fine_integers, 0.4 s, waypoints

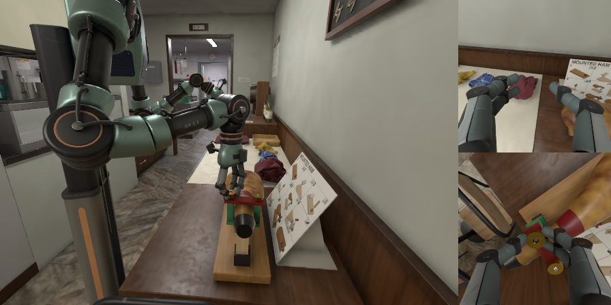R 336 -340 269, 0 0 -100, 79 62 0, 21, tips 0 -19 146, 12 19 146, -12 19 146. L 547 220 458, 84 -19 -51, -26 -96 -6, 48, tips 0 33 145, 12 -32 147, -12 -32 147. Base. Camera 165 -854 556, 29 91 -30, 95 -30 1
33609,-33957,26867,-13760,-28242,-47,2092,0,-1924,14553,1151,1874,14641,-1152,1882,14634,54712,22022,45819,26439,-3923,15095,4836,0,3334,14545,1151,-3225,14686,-1152,-3200,14665,0,0,0

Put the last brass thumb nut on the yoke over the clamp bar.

33547,-33801,26871,-24560,-19580,-37,662,0,-1404,14378,1152,1518,14543,-1151,1576,14548,54726,21995,45808,26450,-3983,15097,4858,0,3346,14542,1151,-3233,14607,-1151,-3233,14657,32,-12,-1
